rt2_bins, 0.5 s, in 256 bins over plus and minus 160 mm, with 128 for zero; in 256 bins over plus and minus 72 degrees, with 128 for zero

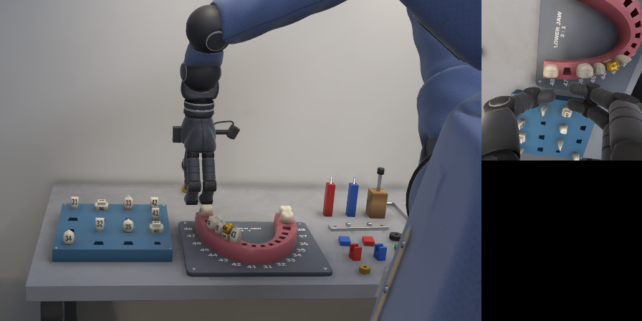R 590 -571 886, -1 0 -100, -53 85 0, 19, tips 0 -22 159, 15 19 160, -15 20 160. Base. Camera 94 777 1420, 27 -92 -30, -95 -31 7

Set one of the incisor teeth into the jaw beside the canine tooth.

0 199 91 120 127 128 163 222 128 128 128 128 128 128 128 128 128 128 128 128
